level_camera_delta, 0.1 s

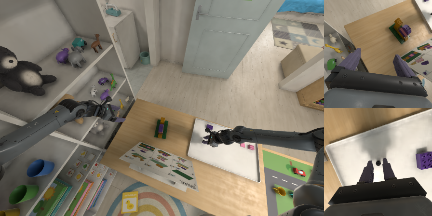R 332 846 196, -27 95 13, 44 0 90, 29. L -283 656 327, 49 83 27, 53 -4 -85, 94. Base. Camera 890, 0 87 50, 100 0 0

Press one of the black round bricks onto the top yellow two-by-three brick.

R500514500 L500500500 B500500500
